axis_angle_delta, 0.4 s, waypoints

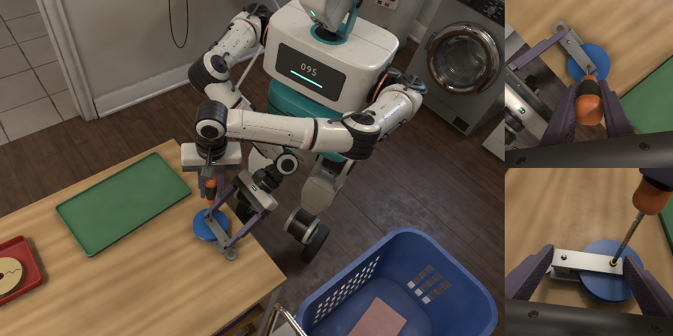R 529 12 44, 75 -25 -62, -31 -95 0, 99. L 523 -25 183, 0 0 -100, 67 -74 0, 29. Base. Camera 945 313 999, -53 -29 -79, -58 81 9

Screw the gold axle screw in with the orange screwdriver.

right position: 0.1 0.0 -0.1; rotation: -0.19 0.98 0.08 0.2; gripper: 8.9
left position: 0.0 -0.1 -0.7; rotation: 0.00 0.01 -1.00 50.1; gripper: 0.0
base: 0.1 0.0 0.0
